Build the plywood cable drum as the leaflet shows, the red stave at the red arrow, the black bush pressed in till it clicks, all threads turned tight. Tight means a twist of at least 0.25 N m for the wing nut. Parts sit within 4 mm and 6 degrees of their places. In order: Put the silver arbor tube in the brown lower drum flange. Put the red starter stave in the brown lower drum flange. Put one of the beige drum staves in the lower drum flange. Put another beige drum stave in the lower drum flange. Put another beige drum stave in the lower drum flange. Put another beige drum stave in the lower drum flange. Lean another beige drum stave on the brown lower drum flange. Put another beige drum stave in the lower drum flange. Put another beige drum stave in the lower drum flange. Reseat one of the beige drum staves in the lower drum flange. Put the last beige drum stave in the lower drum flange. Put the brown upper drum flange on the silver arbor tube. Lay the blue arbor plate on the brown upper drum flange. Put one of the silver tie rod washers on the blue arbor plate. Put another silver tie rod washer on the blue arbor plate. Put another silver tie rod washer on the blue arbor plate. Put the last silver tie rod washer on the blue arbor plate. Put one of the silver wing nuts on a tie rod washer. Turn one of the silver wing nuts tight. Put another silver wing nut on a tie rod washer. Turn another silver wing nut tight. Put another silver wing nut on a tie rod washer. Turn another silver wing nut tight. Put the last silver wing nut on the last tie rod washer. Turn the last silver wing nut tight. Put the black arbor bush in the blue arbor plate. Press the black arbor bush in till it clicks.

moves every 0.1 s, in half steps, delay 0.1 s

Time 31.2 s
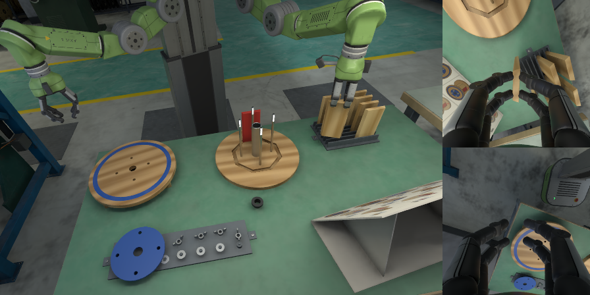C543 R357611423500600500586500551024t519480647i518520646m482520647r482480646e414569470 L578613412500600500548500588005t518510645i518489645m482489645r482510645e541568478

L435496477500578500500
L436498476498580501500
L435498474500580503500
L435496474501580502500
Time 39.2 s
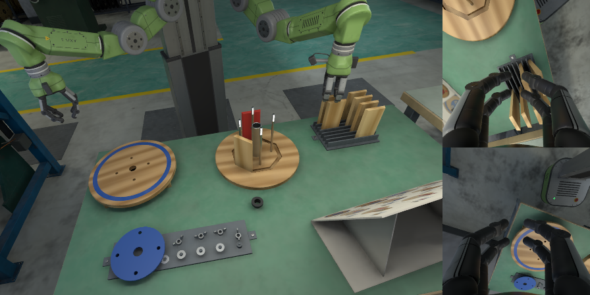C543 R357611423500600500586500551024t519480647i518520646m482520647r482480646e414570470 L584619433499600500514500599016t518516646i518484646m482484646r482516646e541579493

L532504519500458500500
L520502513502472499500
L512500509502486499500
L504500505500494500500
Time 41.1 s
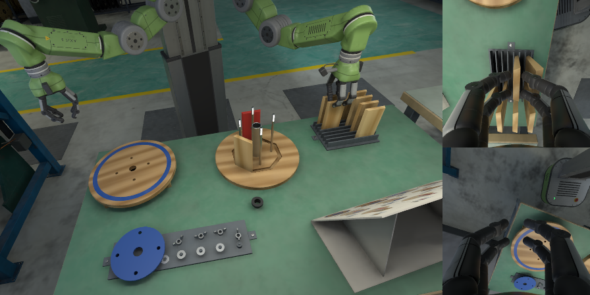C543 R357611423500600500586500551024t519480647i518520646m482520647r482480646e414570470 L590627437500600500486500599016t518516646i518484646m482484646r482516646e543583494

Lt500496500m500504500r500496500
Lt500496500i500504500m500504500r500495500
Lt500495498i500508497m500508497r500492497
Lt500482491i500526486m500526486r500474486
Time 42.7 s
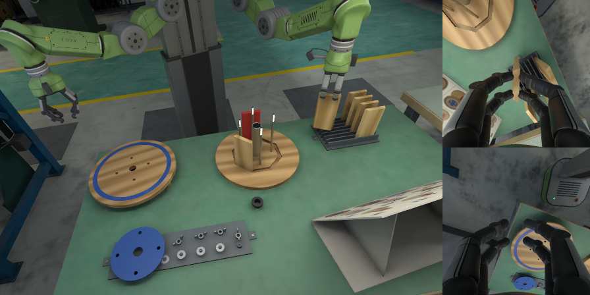C543 R357611423500600500586500551024t519480647i518520646m482520647r482480646e414570470 L574613423501600500556500583005t518510645i518489645m482489645r482510645e538574487

L439498449500582500500
L437500450500582503500
L438500451498582501500
L440500450498582501500
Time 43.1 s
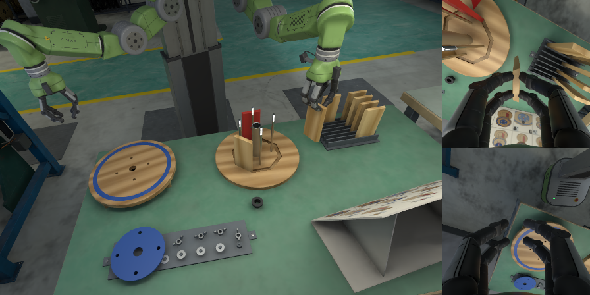C543 R357611423500600500586500551024t519480647i518520646m482520647r482480646e414570470 L561613412500600501593500537005t518510645i518489645m482489645r482510645e534570481

L440500450500582500500
L439500449500582500500
L439500449498582501500
L438500451498582501500
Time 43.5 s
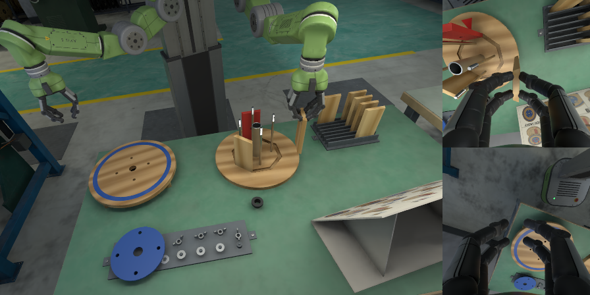C543 R357611423500600500586500551024t519480647i518520646m482520647r482480646e414570470 L548614401500600501597500478005t518510645i518489645m482489645r482510645e529566473

L438500451498580501500
L439500453498580501500
L439500453498580501500
L442502456498580501500
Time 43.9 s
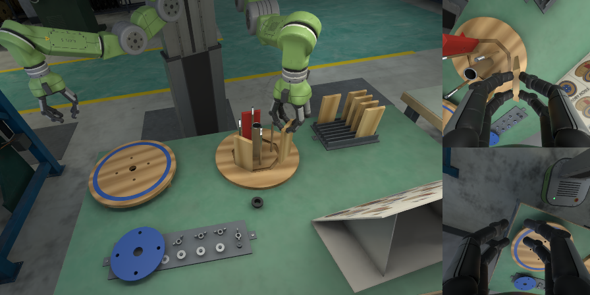C543 R357611423500600500586500551024t519480647i518520646m482520647r482480646e414570470 L534615390500600501568501427005t518510645i518489645m482489645r482510645e524560464

L445504464497574502500
L452506479497562502500
L462508496497548500500
L474508515497530500500
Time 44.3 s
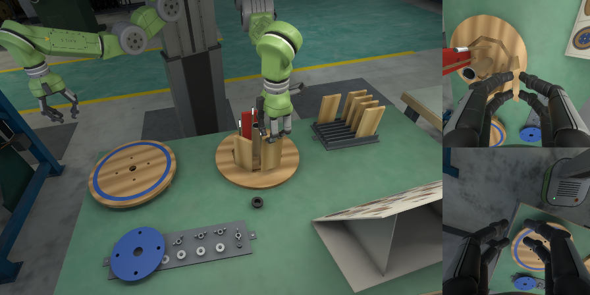C543 R357611422500600500586500551024t519480647i518520646m482520647r482480646e414570470 L523616383500600501525501403005t518510645i518489645m482489645r482510645e520557460

L486510528498514501500
L495508524498506501500
L499504516
hold
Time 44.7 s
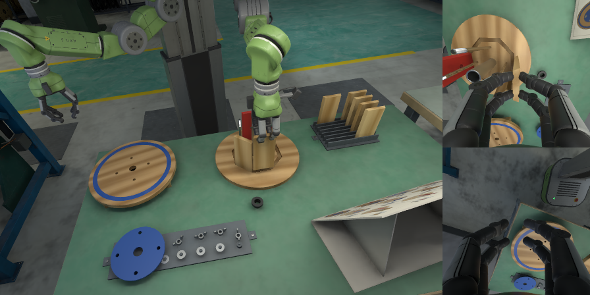C543 R357611423500600500586500551024t519480647i518520646m482520647r482480646e414570470 L520618387500600500514500401005t518510645i518489645m482489645r482510645e519561464

hold
hold
hold
hold
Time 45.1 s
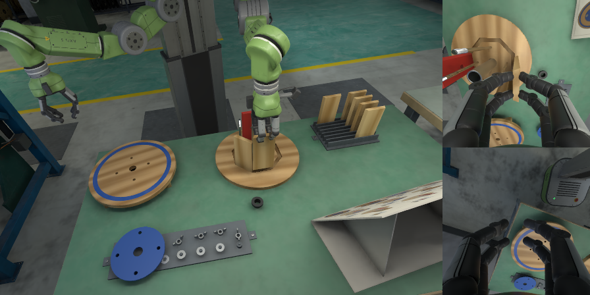C543 R357611422500600500586500551024t519480647i518520646m482520647r482480646e414570470 L520618387500600500514500401005t518510645i518489645m482489645r482510645e519561464

hold
hold
hold
L502512509
L499524516502500499500
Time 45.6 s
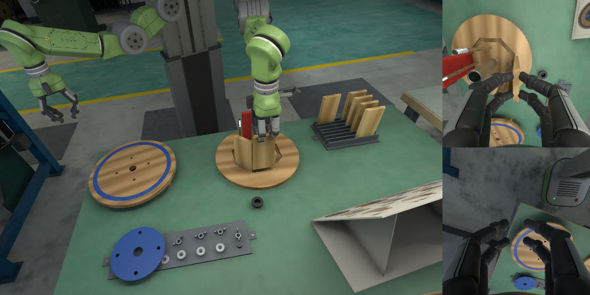C543 R357611423500600500586500551024t519480647i518520646m482520647r482480646e414570470 L520618387500600500514500401005t518510645i518489645m482489645r482510645e519561465

L499530518
L499526516499500498500
L500524510
L500522507
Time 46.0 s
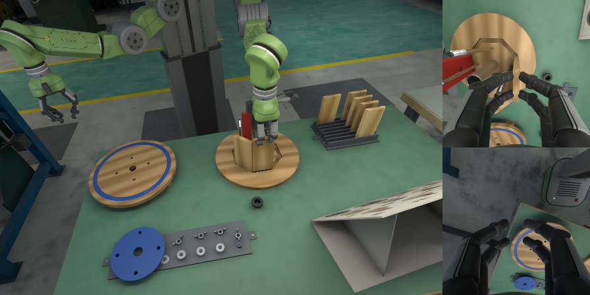C543 R357611423500600500586500551024t519480647i518520646m482520647r482480646e414570470 L520625390501600500514500401005t518510645i518489645m482489645r482510645e519565467

L501512502
hold
hold
hold
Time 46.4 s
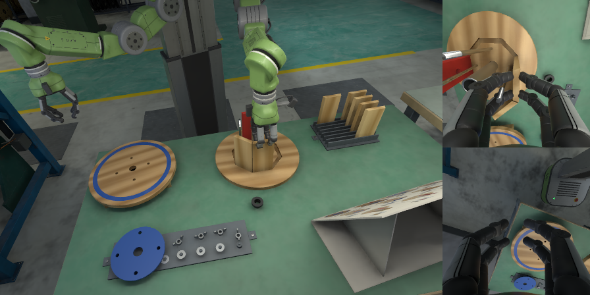C543 R357611423500600500586500551024t519480647i518520646m482520647r482480646e414570470 L520627390501600500514500401005t518510645i518489645m482489645r482511645e519566467

Lt500485493i500523489m500522489r500478489
Lt500501500i500501500m500501500r500499500
Li500499500m500499500r500501500
Lt500501500i500499500m500499500r500501500
Lt500501500i500499500m500499500r500501500
hold
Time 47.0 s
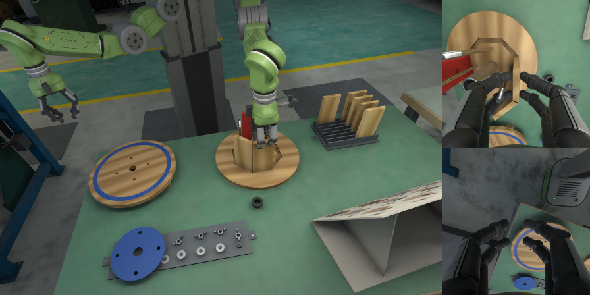C543 R357611423500600500586500551024t519480647i518520646m482520647r482480646e414570470 L520627390501600500514500401010t518513646i518487646m482487646r482513646e519566467

L500490503t500500499i500500499r500500499
L500470503m500500499
L503450500500496500500
L507440492500490500500i500499500r500501500
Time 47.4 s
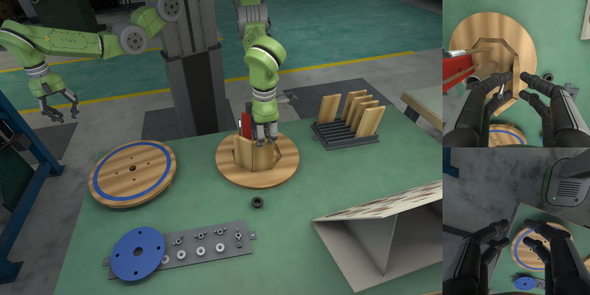C543 R357611423500600500586500551024t519480647i518520646m482520647r482480646e414570470 L520622390501600500515500401010t518513645i518487645m482487645r482513645e519564467

L515444494500476500500t500502501i500498501m500498501r500502501
L525454503500460500500t500503501i500498501r500503501
L537470519500444500500t500503501i500498501m500498501
L549482535500430500500t500502501r500502501
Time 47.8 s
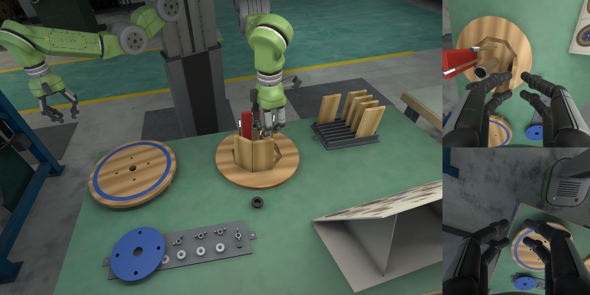C543 R357611422500600500586500551024t519480647i518520646m482520647r482480646e414570470 L525612390501600500541500409014t518516646i518485646m482485646r482515646e521561467

L558492547500424500500m500499501
L561500551500422500500
L562506556500422500500
L562508556501422502500
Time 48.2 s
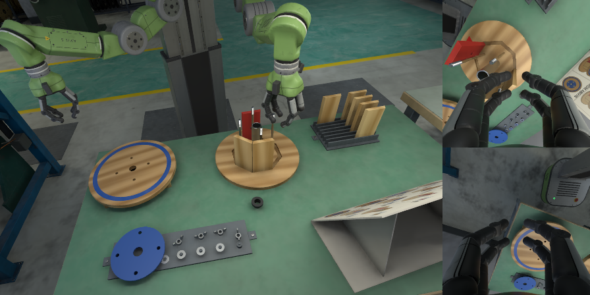C543 R357611423500600500586500551024t519480647i518520646m482520647r482480646e414570470 L537612400501600499583499445016t518517647i518484646m482484647r482517647e525566475

L562508556501422502500
L562510556502422499500
L562510556502422499500
L563510557501420502500
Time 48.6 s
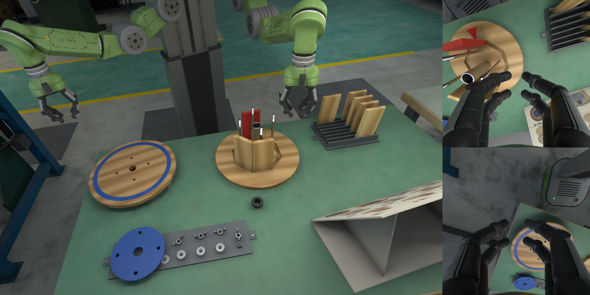C543 R357611423500600500586500551024t519480647i518520646m482520647r482480646e414570470 L550614411501600500600499499016t518517647i518484646m482484647r482517647e530572483

L562510559501420502500
L562510559502422499500
L562510556502424499500
Re500502500 L562510556500422500500e515506529
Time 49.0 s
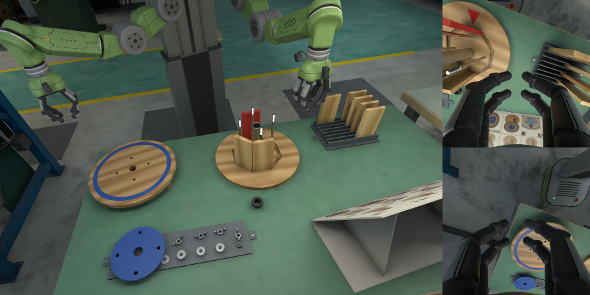C543 R357611423500600500586500551024t519480647i518520646m482520647r482480646e414570470 L563616423500600500584500554016t518517647i518484646m482484647r482517647e533577490

L561510557500422500500e516506528
L561508557502422499500e515508526
L561510557502424499500e517510522
L562508556500424500500e514504522
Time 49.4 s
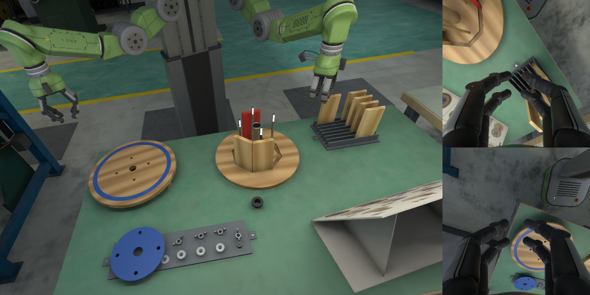C543 R357611423500600500586500551024t519480647i518520646m482520647r482480646e414570470 L576618434500600500542500591016t518517647i518484646m482484647r482517647e536578496

L556510551500430500500
L548506544500438500500
L538506537502450499500
L529504528502464499500
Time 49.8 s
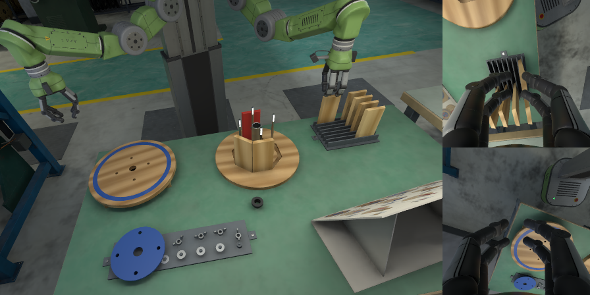C543 R357611423500600500586500551024t519480647i518520646m482520647r482480646e414570470 L586620443500600500498500600016t518517647i518484646m482484647r482517647e539580499

L517502520500476500500
L510500510500486500500
L504500505
hold
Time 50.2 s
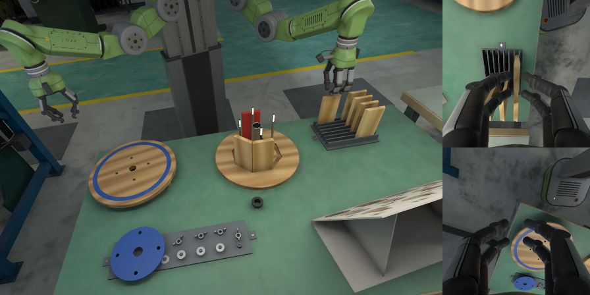C543 R357611423500600500586500551024t519480647i518520646m482520647r482480646e414570470 L589620445500600500485500599016t518517647i518484646m482484647r482517647e540581500

hold
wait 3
L500514503
L498528504499500498500
L498532504
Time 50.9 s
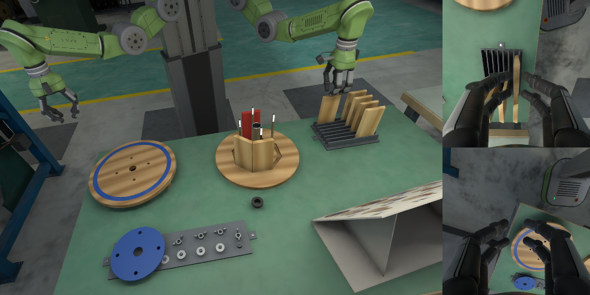C543 R357611423500600500586500551024t519480647i518520646m482520647r482480646e414570470 L589623446500600500486500599016t518517647i518484646m482484647r482517647e539582500

L498528501
L498518501
L500506503
hold
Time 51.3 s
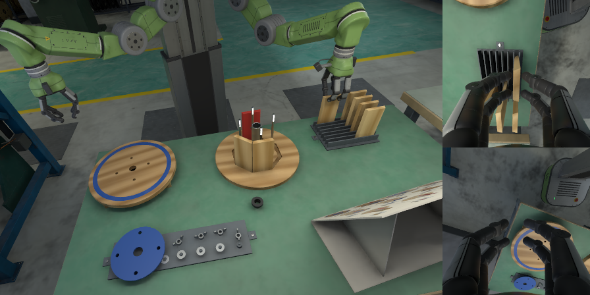C543 R357611423500600500586500551024t519480647i518520646m482520647r482480646e414570470 L589627446500600500486500599016t518517647i518484646m482484647r482517647e539585501

hold
Lt500497500i500502500m500504500r500497500
Lt500495500i500504500m500506500r500495500
Lt500495500m500506500r500495500
Lt500496500i500504500r500495500
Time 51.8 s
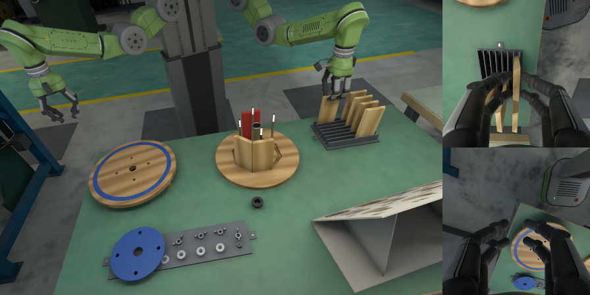C543 R357611423500600500586500551024t519480647i518520646m482520647r482480646e414570470 L589627446500600500486500599010t518513647i518487646m482488647r482513647e539585501

Lt500494498i500508497m500510496r500491496
Lt500483491i500525487m500527485r500475486
L500496503t500475485i500535478m500537475r500465477
L501480502t500479488i500531482m500533480r500469482
L500462500t500480489i500530483m500532481
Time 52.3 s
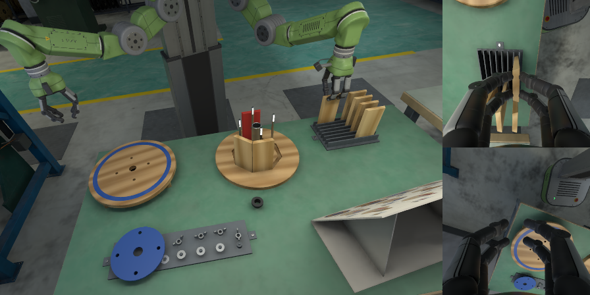C543 R357611423500600500586500551024t519480647i518520646m482520647r482480646e414570470 L589626446500600500486500599005t518510646i518488646m482489646r482511646e539584501

L496450498500504500500i500531482m500533480r500469482
L492448493500510500500t500479488i500532481r500468481
L483456480500526500500
L470468467501544502500
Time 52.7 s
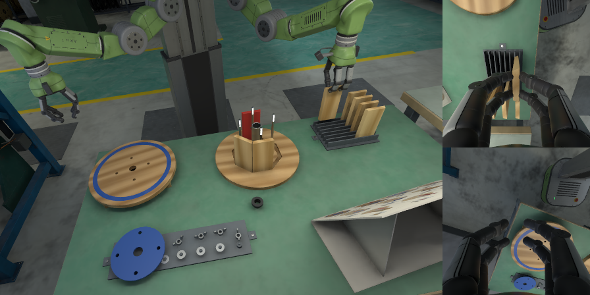C543 R357611423500600500586500551024t519480647i518520646m482520647r482480646e414570470 L587616443501600500495500600005t519510646i518488646m482489646r482511646e539579499

L459480453501560502500
L452490443500570500500
L447496440500576500500
L447498440500576500500
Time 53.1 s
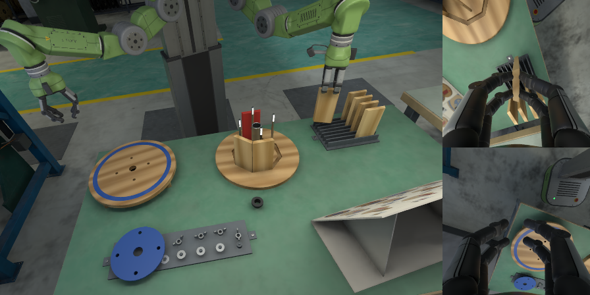C543 R357611423500600500586500551024t519480647i518520646m482520647r482480646e414570470 L577614432500600501542499591005t519510646i518488646m482489646r482511646e538574494

L447498440498576501500
L447500440498578501500
L448500441498578501500
L448500441498576501500
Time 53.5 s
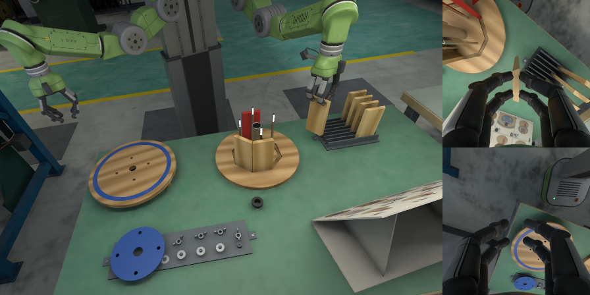C543 R357611423500600500586500551024t519480647i518520646m482520647r482480646e414570470 L566614419500600501584500554005t519510646i518488646m482489646r482511646e535571486

L447500440498576501500
L447502440498578501500
L445502441497578500500
L445502444497576500500
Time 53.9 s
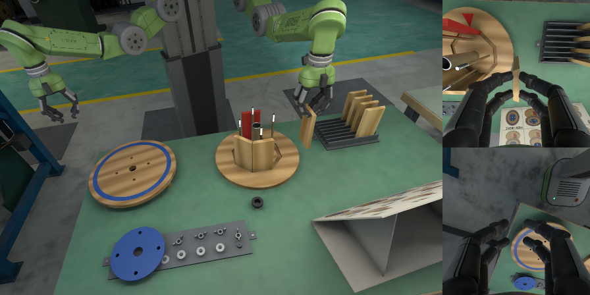C543 R357611423500600500586500551024t519480647i518520646m482520647r482480646e414570470 L555615406500600501600500500005t519510646i518488646m482489646r482511646e532568478

L445502447498574501500
L445504451498570501500
L446506465497558500500
L450508480497546500500
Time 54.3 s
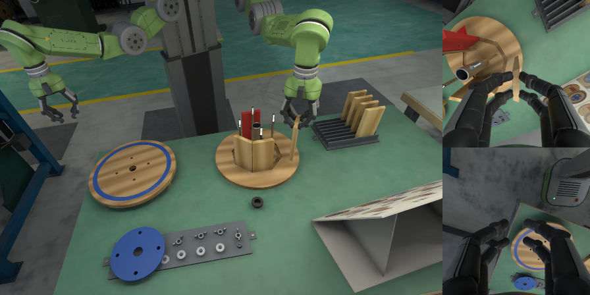C543 R357611422500600500586500551024t519480647i518520646m482520647r482480646e414570470 L543616395500600501588500452005t519510646i518488646m482489646r482511646e528564470

L457510500498528501500
L467510513498512501500
L481508514
L493502510
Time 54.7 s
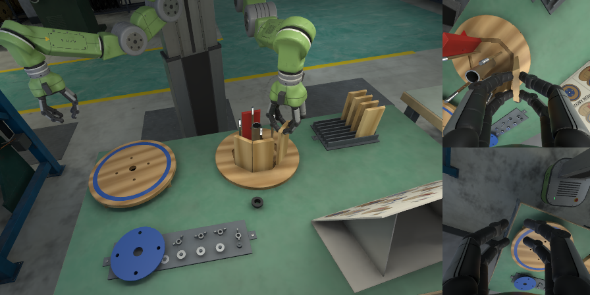C543 R357611423500600500586500551024t519480647i518520646m482520647r482480646e414570470 L535618396500600500580500441005t519510646i518488646m482489646r482511646e525566472

hold
L501500502
hold
hold
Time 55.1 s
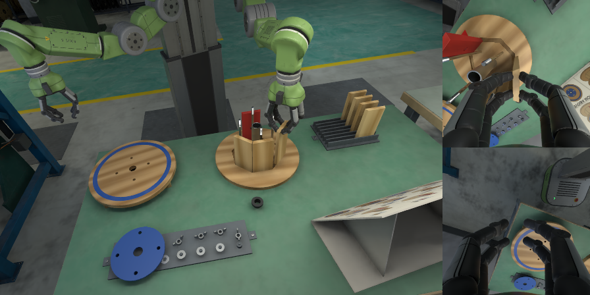C543 R357611423500600500586500551024t519480647i518520646m482520647r482480646e414570470 L535618396500600500581500441005t519510646i518488646m482489646r482511646e525566472

hold
hold
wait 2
L494510509500506500500
L490522513500508500500
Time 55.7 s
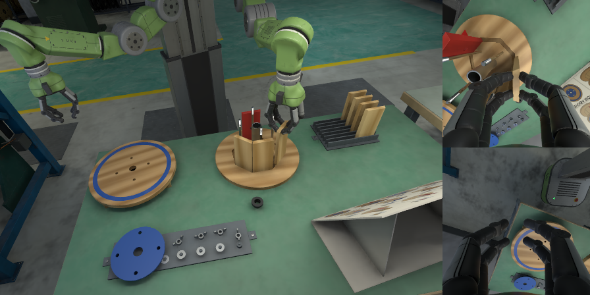C543 R357611423500600500586500551024t519480647i518520646m482520647r482480646e414570470 L535619396500600500580500440005t519510646i518488646m482489646r482511646e525567472

L488528514500506500500
L490526510
L496524508
L499522506
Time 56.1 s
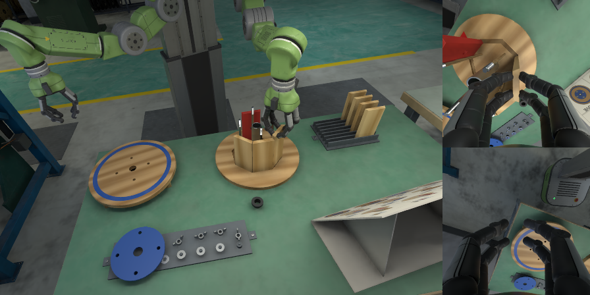C543 R357611423500600500586500551024t519480647i518520646m482520647r482480646e414570470 L532625398500600500578500438005t519510646i518488646m482489646r482511646e524570474

L502514503
L501504502
Li500533480m500534479
hold
Lt500484492i500526486m500527485r500475487
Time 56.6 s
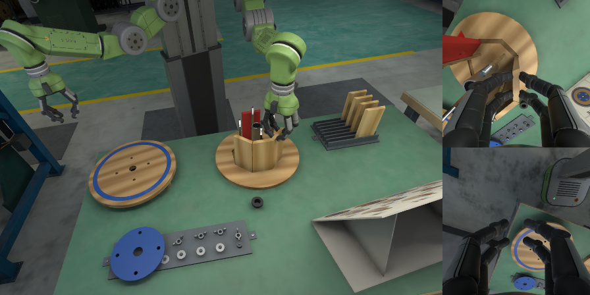C543 R357611423500600500586500551024t519480647i518520646m482520647r482480646e414570470 L532627398500600500578500438005t519510646i518488646m482489646r482511646e524570475

Lt500494497i500509496m500510496r500491496
Lt500501500i500499500m500499500r500501500
Lt500501500m500499500
Lt500501500i500498500m500498500r500501500
Lt500502500i500498500m500498500r500501500
Lr500502500
hold
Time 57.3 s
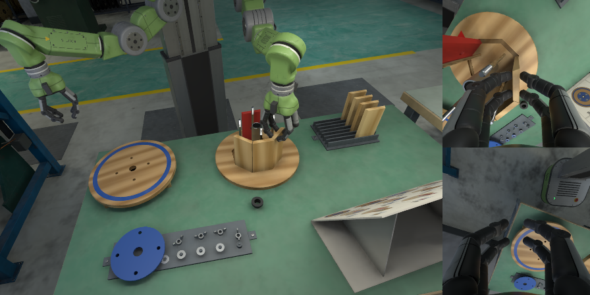C543 R357611423500600500586500551024t519480647i518520646m482520647r482480646e414570470 L532627398500600500578500438012t519513646i518485646m482486647r482514646e524571475

L502494503t500501500m500498500
L502478503t500501500r500501500
L502460503t500502500i500499500
L511450502500504500500m500499500
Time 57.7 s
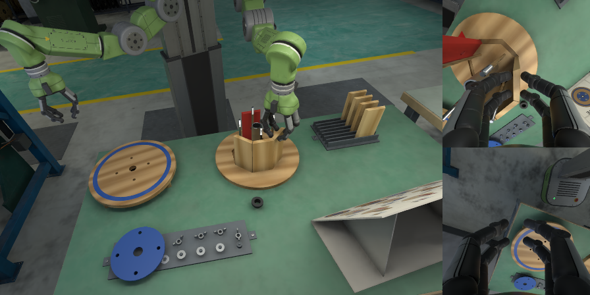C543 R357611423500600500586500551024t519480647i518520646m482520647r482480646e414570470 L533624398500600500578500438014t519515646i518485646m482484647r482515646e524569475

L526452505500506500500t500501501i500499501
L549464518500512500500
L572478538500518500500r500501500
L592492558500524500500
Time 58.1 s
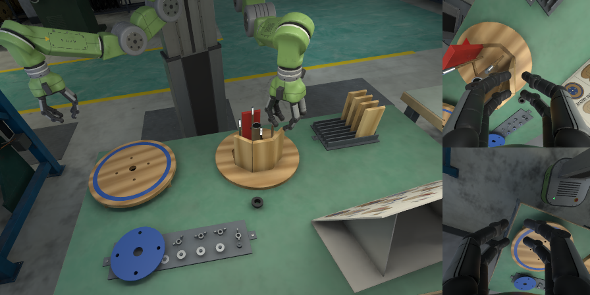C543 R357611422500600500586500551024t519480647i518520646m482520647r482480646e414570470 L540616401500600500574500433016t519516647i518483647m482484647r482516646e527566477

L605498569500528500500
L610504575502530499500
L611508577502530499500
L609510578502530499500
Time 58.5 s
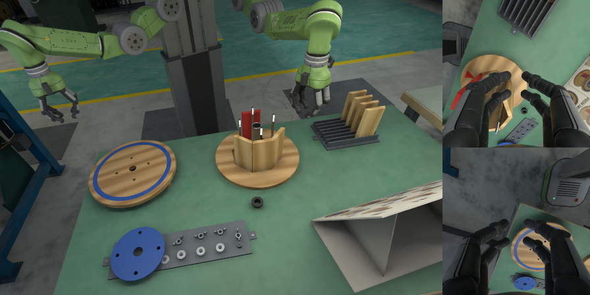C543 R357611423500600500586500551024t519480647i518520646m482520647r482480646e414570470 L562616414500600500559500419016t519516647i518483647m482484647r482517646e534567486

L609508578502530499500
L611508577502530499500
L611510577500530500500
L608510576500530500500
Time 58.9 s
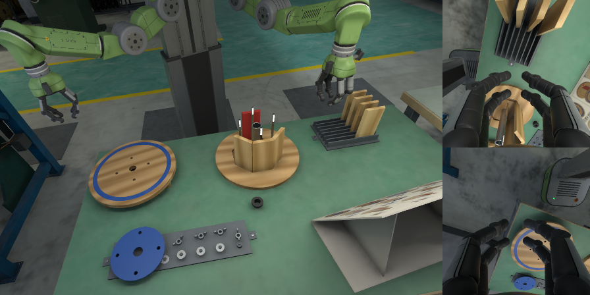C543 R357611423500600500586500551024t519480647i518520646m482520647r482480646e414570470 L585618430499600500540500408016t519516647i518483647m482484647r482517646e542566493

L601508574502528499500
L588506564500524497500
L573504553500520497500
L556504541500516497500e524488509
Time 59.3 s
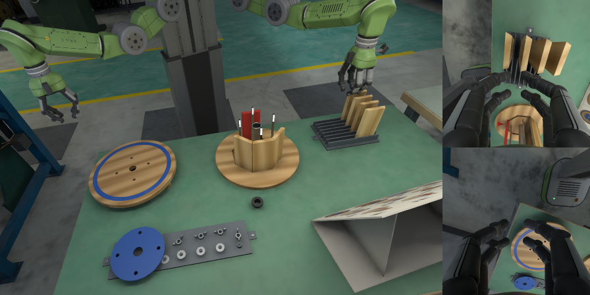C543 R357611423500600500586500551024t519480647i518520646m482520647r482480646e414570470 L605620444499600500522500402016t519516647i518483647m482484647r482517646e550565496

L539502528500512497500
L523500517
L509500508500502500500
hold
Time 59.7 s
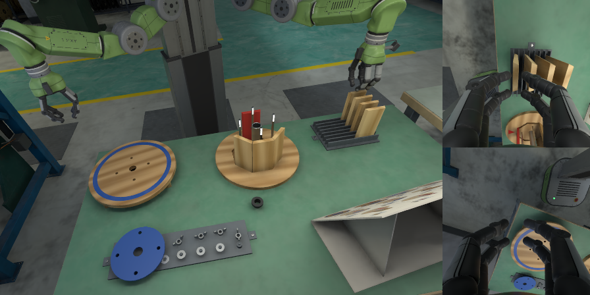C543 R357611423500600500586500551024t519480647i518520646m482520647r482480646e414570470 L613620449500600500515500401016t519516647i518483647m482484647r482517646e553563497

L500498503
hold
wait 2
L498514501
L498530501
